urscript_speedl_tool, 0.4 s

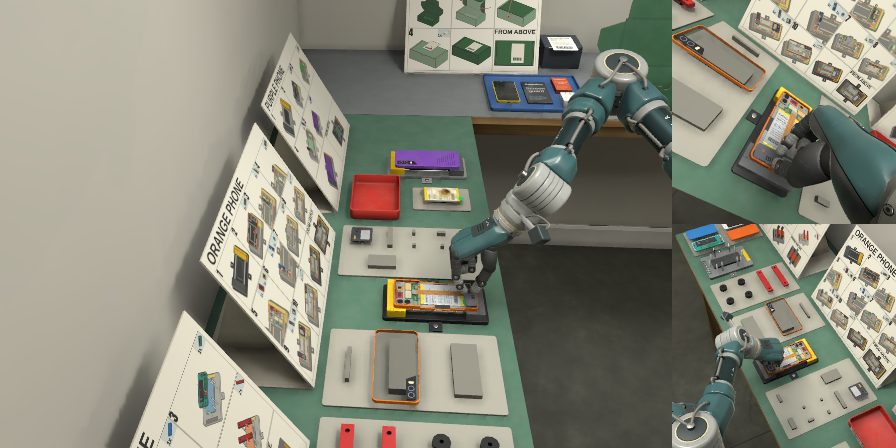R 227 789 879, 0 100 -8, -100 1 8, 0, tips 15 37 124, 17 56 125, 6 45 64, -10 43 57, -21 42 52. Base. Camera 833, -1 59 81, 100 2 0

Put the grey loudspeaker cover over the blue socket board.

speedl(in_tool([-0.008, -0.001, -0.006, 0.00, 0.00, 0.00]), a=5)
rq_move(242)
set_thumb([-0.002, -0.018, 0.004])
set_index([-0.004, 0.020, 0.004])
set_middle([0.000, -0.002, 0.016])
set_ring([0.000, -0.006, 0.019])
set_little([0.000, -0.005, 0.015])
set_base([0.000, 0.000, 0.000])
